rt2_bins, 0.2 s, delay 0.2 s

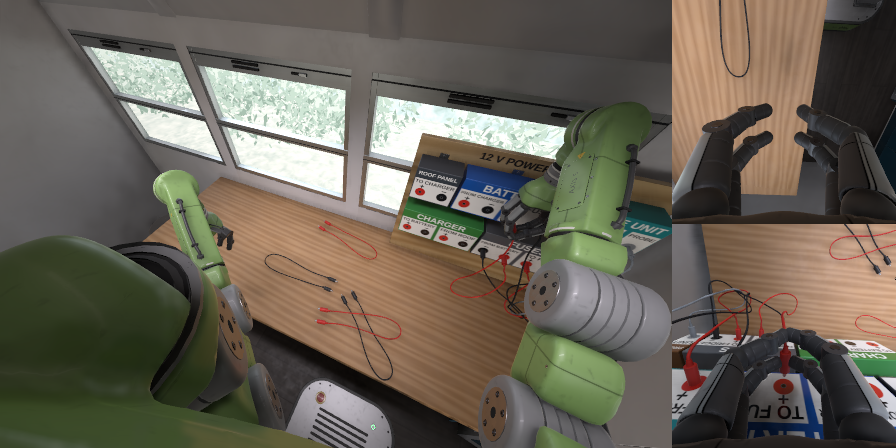R 608 -233 377, -6 -1 -100, -7 100 0, 0, tips 18 -1 145, 18 7 147, -18 12 146, -18 -10 145. L 326 526 222, 0 0 -100, -100 -2 0, 26, tips 18 21 147, 18 -21 147, -18 -21 147, -18 21 147. Base. Camera 105 32 823, 59 26 -76, 40 -92 0

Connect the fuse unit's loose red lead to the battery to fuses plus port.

0 132 128 128 128 128 128 255 128 128 128 128 128 128 128 128 128 128 128 128 128 128 128 128 128 128 203 128 128 128 128 128 128 128 128 128 128 128 128 128 128 128
